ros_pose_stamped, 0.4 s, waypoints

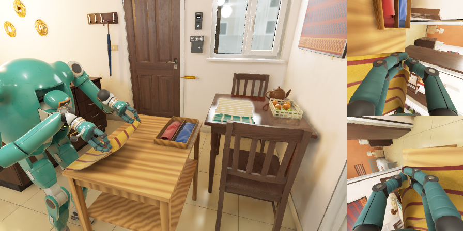R 548 -128 921, 85 0 -53, -53 0 -85, 0, tips 0 -5 147, 12 5 147, -12 4 148. L 541 134 931, 85 -1 -52, 52 0 85, 0, tips 0 6 146, 12 -3 146, -12 -3 148. Base. Camera 1051 -683 1356, -31 87 -39, 94 34 -1
right_pose: {position: {x: 0.5479, y: -0.1277, z: 0.9212}, orientation: {x: -0.619, y: 0.619, z: -0.342, w: 0.341}}
right_gripper: {position: 0.0000}
right_thumb: {thumb_x: 0.0000, thumb_y: -0.0049, thumb_z: 0.1467}
right_index: {index_x: 0.0115, index_y: 0.0049, index_z: 0.1473}
right_middle: {middle_x: -0.0115, middle_y: 0.0040, middle_z: 0.1478}
left_pose: {position: {x: 0.5412, y: 0.1341, z: 0.9312}, orientation: {x: 0.618, y: 0.615, z: 0.345, w: 0.348}}
left_gripper: {position: 0.0000}
left_thumb: {thumb_x: 0.0000, thumb_y: 0.0058, thumb_z: 0.1460}
left_index: {index_x: 0.0115, index_y: -0.0026, index_z: 0.1464}
left_middle: {middle_x: -0.0115, middle_y: -0.0031, middle_z: 0.1478}
base: {forward: 0.0000, left: 0.0000, turn_left: 0.000}

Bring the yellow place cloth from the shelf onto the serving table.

right_pose: {position: {x: 0.5888, y: -0.1273, z: 0.8733}, orientation: {x: -0.619, y: 0.619, z: -0.342, w: 0.341}}
right_thumb: {thumb_x: 0.0000, thumb_y: 0.0096, thumb_z: 0.1395}
right_index: {index_x: 0.0115, index_y: -0.0037, index_z: 0.1436}
right_middle: {middle_x: -0.0115, middle_y: -0.0075, middle_z: 0.1422}
left_pose: {position: {x: 0.5833, y: 0.1351, z: 0.8815}, orientation: {x: 0.618, y: 0.615, z: 0.345, w: 0.349}}
left_thumb: {thumb_x: 0.0000, thumb_y: -0.0067, thumb_z: 0.1402}
left_index: {index_x: 0.0115, index_y: 0.0047, index_z: 0.1432}
left_middle: {middle_x: -0.0115, middle_y: 0.0079, middle_z: 0.1430}
